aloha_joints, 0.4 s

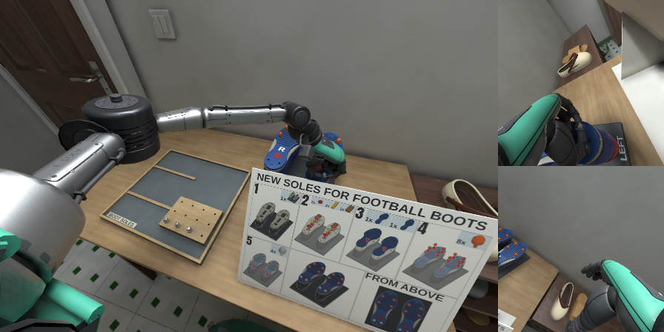R joints -2 128 37 88 117 -77 21, 481 -335 551, 0 0 -100, 100 0 0, 96, tips 15 -12 123, 21 106 124, 4 106 125, -13 107 122, -28 104 102. L joints 88 26 -94 80 100 -47 -26, 540 -30 133, 0 -1 -100, -28 96 -1, 4, tips 18 -33 106, 18 -59 108, 6 -44 64, -9 -41 57, -21 -41 52. Torso joints 259. Base. Head 20 39. Camera 128 29 555, 66 27 -71, 34 -94 -4
[1.541, 0.458, -1.638, 1.401, 1.749, -0.815, -0.462, 0.04, 0.018, -0.033, 0.106, 0.018, -0.059, 0.108, 0.006, -0.044, 0.064, -0.009, -0.041, 0.057, -0.021, -0.041, 0.052, -0.032, 2.237, 0.641, 1.540, 2.046, -1.349, 0.360, 1.00, 0.015, -0.012, 0.123, 0.021, 0.106, 0.124, 0.004, 0.106, 0.125, -0.013, 0.107, 0.122, -0.028, 0.104, 0.102, 0.259, 0.000, 0.000, 0.000, 0.349, 0.681]

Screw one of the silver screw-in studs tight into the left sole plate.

[1.576, 0.474, -1.687, 1.460, 1.646, -0.767, -0.242, 0.08, 0.018, -0.029, 0.106, 0.018, -0.063, 0.107, 0.006, -0.044, 0.065, -0.009, -0.041, 0.058, -0.021, -0.040, 0.053, -0.031, 2.236, 0.641, 1.541, 2.046, -1.350, 0.360, 1.00, 0.015, -0.012, 0.123, 0.021, 0.106, 0.124, 0.004, 0.106, 0.125, -0.013, 0.107, 0.122, -0.028, 0.104, 0.102, 0.259, 0.000, 0.000, 0.000, 0.349, 0.680]
